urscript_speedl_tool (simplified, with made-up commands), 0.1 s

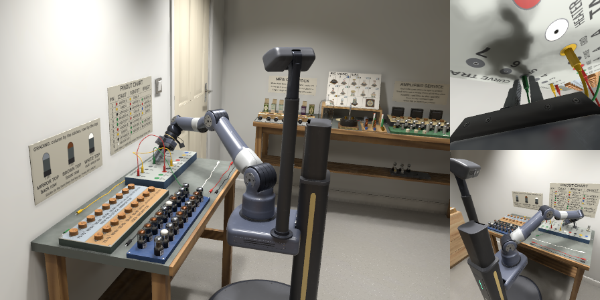R -333 699 2079, -47 75 -47, 71 0 -71, 19. Base. Camera 767, 1 29 96, 100 -3 0

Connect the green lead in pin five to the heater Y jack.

speedl(in_tool([-0.002, 0.000, -0.116, -0.01, 0.17, 0.36]), a=5)
rq_move(210)
set_base([0.000, 0.000, 0.00])
